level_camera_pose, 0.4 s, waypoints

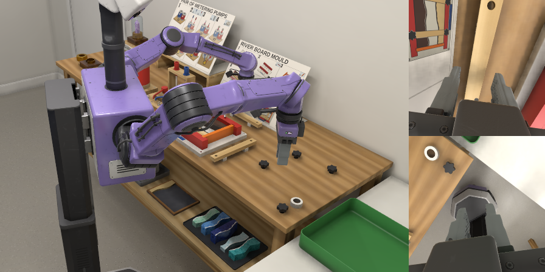R 246 696 1066, 0 100 0, -8 0 -100, 26. L 203 893 1756, 0 100 0, -77 0 -63, 46. Base. Camera 958, 2 51 86, 100 -4 0
R562674516500600500492500400026 L551723689500600500423500437046 B500500500

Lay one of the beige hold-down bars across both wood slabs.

R561674516500600500492500400026 L551733689500600500422500437046 B500500501
